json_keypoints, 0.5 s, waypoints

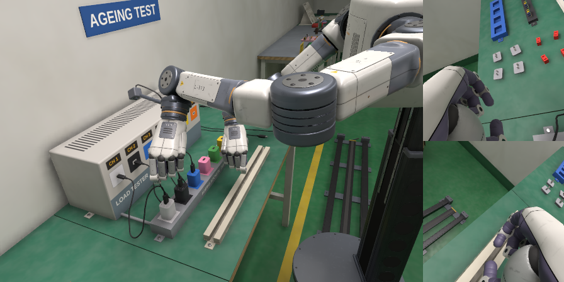R 431 158 103, -12 0 -99, -1 100 0, 10, tips 18 29 106, 17 65 108, 6 43 74, -10 41 66, -22 39 60. L 613 359 214, 12 0 -99, 0 -100 0, 10, tips 18 -29 107, 18 -65 108, 6 -44 74, -10 -40 66, -21 -40 59. Base. Camera 396 880 608, 15 -86 -49, -99 -14 -7
{"right": {"points": [445.1, 157.8, 221.7, 430.8, 142.7, 102.5, 430.4, 172.9, 102.6], "thumb": [17.6, 29.0, 106.4], "index": [17.4, 65.2, 107.9], "middle": [5.8, 43.2, 74.1], "ring": [-9.9, 40.6, 66.0], "little": [-21.5, 39.1, 59.6]}, "left": {"points": [598.8, 358.8, 333.5, 613.0, 343.6, 214.4, 612.9, 373.7, 214.3], "thumb": [17.6, -29.4, 106.5], "index": [17.9, -65.2, 107.7], "middle": [6.0, -43.8, 74.2], "ring": [-9.8, -40.4, 65.9], "little": [-21.4, -39.5, 59.2]}, "base": [0.0, 0.0, 0.000]}

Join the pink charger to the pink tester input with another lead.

{"right": {"points": [444.9, 155.5, 222.2, 430.7, 140.5, 103.0, 430.3, 171.1, 103.1], "thumb": [17.6, 28.4, 106.7], "index": [17.3, 65.0, 107.7], "middle": [5.7, 43.5, 74.5], "ring": [-9.9, 40.7, 66.1], "little": [-21.3, 39.3, 60.1]}, "left": {"points": [598.4, 356.2, 334.3, 612.7, 341.1, 215.1, 612.6, 371.6, 215.1], "index": [17.9, -64.9, 107.5], "middle": [5.7, -44.1, 73.8], "ring": [-9.9, -40.3, 65.9], "little": [-21.2, -39.5, 59.3]}, "base": [-22.1, -70.2, -0.041]}
